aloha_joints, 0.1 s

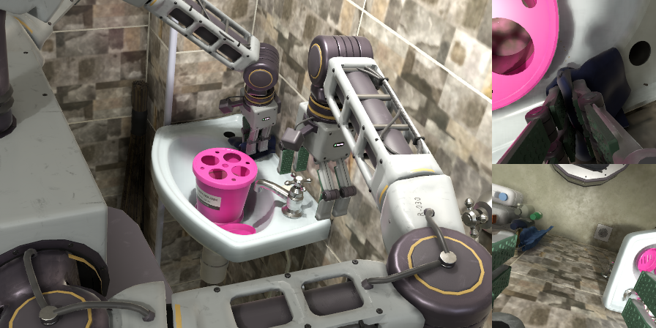R joints 97 18 -84 94 97 -97 77, 506 48 1006, 0 0 -100, 0 100 0, 112. L joints -61 132 29 84 100 -51 27, 651 479 802, 18 19 -97, 0 98 20, 9. Torso joints 266. Camera -32 -648 1634, 42 71 -56, 89 -43 13
[-1.063, 2.306, 0.506, 1.467, 1.739, -0.891, 0.471, 0.08, 1.695, 0.307, -1.475, 1.644, 1.696, -1.694, 1.350, 1.00, 0.266]

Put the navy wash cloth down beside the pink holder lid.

[-1.067, 2.280, 0.506, 1.440, 1.748, -0.890, 0.421, 0.05, 1.695, 0.307, -1.475, 1.643, 1.696, -1.694, 1.350, 1.00, 0.266]
